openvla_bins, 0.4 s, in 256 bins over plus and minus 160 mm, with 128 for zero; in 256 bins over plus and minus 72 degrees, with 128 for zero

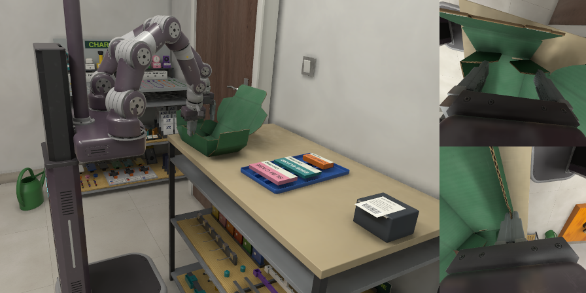R -125 -61 1566, -14 85 51, -85 16 -50, 3. L -82 -131 1682, -4 95 32, 86 -13 49, 94. Base. Camera 544, 4 -94 -34

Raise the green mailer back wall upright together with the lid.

128 128 128 128 128 128 0 111 138 120 129 127 130 244 128 128 128
